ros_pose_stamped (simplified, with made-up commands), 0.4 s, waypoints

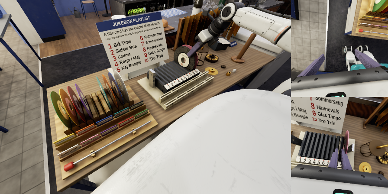R 450 -678 948, 47 -5 -88, -10 -99 0, 13. L 270 280 1062, 0 0 -100, 12 -99 0, 128. Base. Head -41 49. Camera 130 -51 1303, 50 -43 -75, -65 -76 0
right_pose: {position: {x: 0.4497, y: -0.6784, z: 0.9484}, orientation: {x: 0.969, y: -0.048, z: 0.244, w: 0.013}}
right_gripper: {position: 0.0127}
left_pose: {position: {x: 0.2704, y: 0.2797, z: 1.0618}, orientation: {x: -0.998, y: -0.059, z: 0.001, w: 0.001}}
left_gripper: {position: 0.1280}
base: {forward: 0.0000, left: 0.0000, turn_left: 0.000}
head: {pan: -0.709, tilt: 0.848}

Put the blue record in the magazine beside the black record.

right_pose: {position: {x: 0.4238, y: -0.6678, z: 0.9993}, orientation: {x: 0.968, y: -0.048, z: 0.244, w: 0.013}}
right_gripper: {position: 0.0157}
left_pose: {position: {x: 0.2701, y: 0.2800, z: 1.0621}, orientation: {x: -0.998, y: -0.059, z: 0.000, w: 0.001}}
head: {pan: -0.709, tilt: 0.846}
